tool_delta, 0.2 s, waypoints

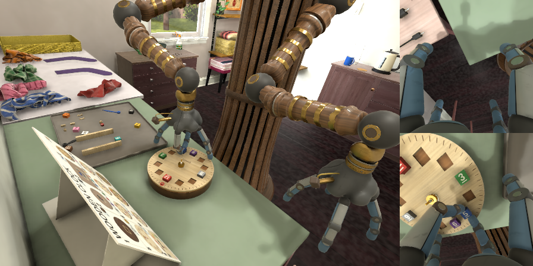R -13 543 721, 1 100 0, 33 0 94, 20, tips 0 -19 178, 116 0 177, 0 20 178, -116 0 177. L 411 496 406, 0 100 0, -87 0 50, 195, tips 0 110 179, 110 0 179, 0 -110 179, -110 0 179. Base. Camera 603, 6 54 84, 99 -10 0

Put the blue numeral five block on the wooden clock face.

R500500500500500500504t500497500i500500500m500501500r499500499 L500500500 B500500500
